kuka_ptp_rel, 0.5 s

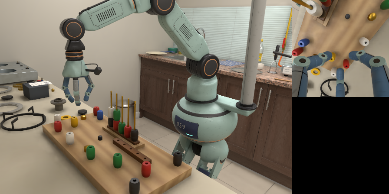R joints 14 32 75 3 67 -15, 551 -135 166, -3 2 -100, 100 0 -3, 41, tips 0 -28 147, 25 14 146, -24 14 147. Torso joints 279. Base. Camera 908 625 450, -64 -70 -31, -74 67 4

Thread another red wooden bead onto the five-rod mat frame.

PTP_REL {A1 3.05, A2 14.94, A3 -18.27, A4 -0.03, A5 2.32, A6 -2.85}
GRIP(40.6)
